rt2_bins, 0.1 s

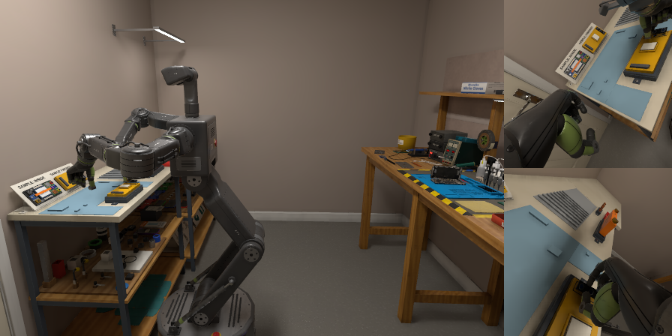R 383 -83 45, 0 0 -100, -3 -100 0, 5, tips 18 32 107, 19 58 108, 6 45 62, -10 42 56, -22 42 51. L 383 291 132, 0 0 -100, -85 52 0, 19, tips 17 -23 107, 17 -71 108, 6 -43 74, -10 -41 66, -21 -40 59. Base. Camera -300 1425 518, 4 -97 -25, -100 -4 -1

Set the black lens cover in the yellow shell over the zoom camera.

0 128 128 127 128 128 124 255 128 128 128 128 128 128 128 128 128 128 128 128 128 128 128 128 128 128 128 128 128 205 128 128 128 128 128 128 128 128 128 128 128 128 128 128 128 128 128 128
